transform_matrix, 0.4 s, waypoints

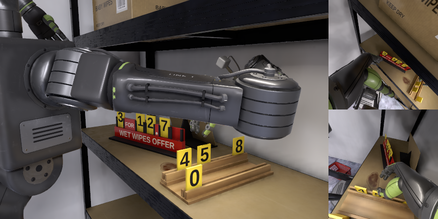R 384 -286 125, -41 22 -88, 47 88 1, 31, tips 15 24 124, 24 70 125, 7 70 125, -10 40 66, -21 39 60. L 271 154 384, 15 -76 -63, -75 -50 43, 96, tips 15 12 123, 21 -106 124, 4 -106 125, -13 -107 122, -28 -104 102. Base. Camera -258 -628 318, 79 58 -18, 59 -81 -1
right matrix: -0.782 0.470 -0.410 0.384 0.413 0.883 0.224 -0.286 0.467 0.005 -0.884 0.125; gripper: 0.031; thumb: 0.015 0.024 0.124; index: 0.024 0.070 0.125; middle: 0.007 0.070 0.125; ring: -0.010 0.040 0.066; little: -0.021 0.039 0.060
left matrix: 0.645 -0.749 0.153 0.271 -0.404 -0.503 -0.764 0.154 0.649 0.431 -0.627 0.384; gripper: 0.096; thumb: 0.015 0.012 0.123; index: 0.021 -0.106 0.124; middle: 0.004 -0.106 0.125; ring: -0.013 -0.107 0.122; little: -0.028 -0.104 0.102
base: 0.000 0.000 0.000

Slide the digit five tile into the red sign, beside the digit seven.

right matrix: -0.819 0.376 -0.434 0.376 0.331 0.927 0.178 -0.304 0.469 0.002 -0.883 0.119; little: -0.021 0.039 0.059
left matrix: 0.644 -0.750 0.154 0.271 -0.403 -0.503 -0.764 0.154 0.650 0.430 -0.626 0.385
